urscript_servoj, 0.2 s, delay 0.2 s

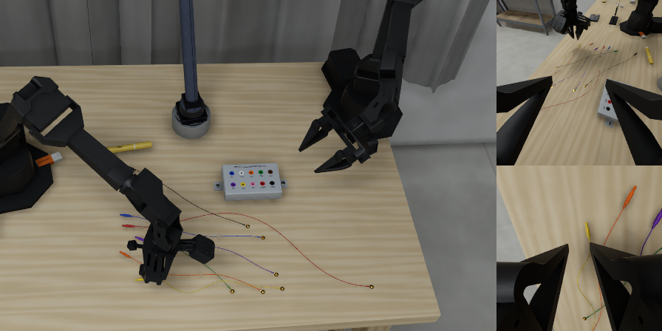R joints 40 28 83 -10 75 -28, 426 -205 55, 2 -19 -98, -94 32 -9, 26. L joints 28 -15 126 67 46 84, 327 179 217, 18 -84 -52, -98 -15 -9, 66. Camera 1126 -338 1402, -55 25 -80, 30 95 9
servoj([0.7003, 0.4891, 1.4558, -0.1710, 1.3098, -0.4805]) # right
rq_move(155) # right
servoj([0.4800, -0.2548, 2.2013, 1.1630, 0.8020, 1.4590]) # left
rq_move(0) # left

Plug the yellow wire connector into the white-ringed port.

servoj([0.7690, 0.6764, 1.2045, -0.2829, 1.6457, -0.5196]) # right
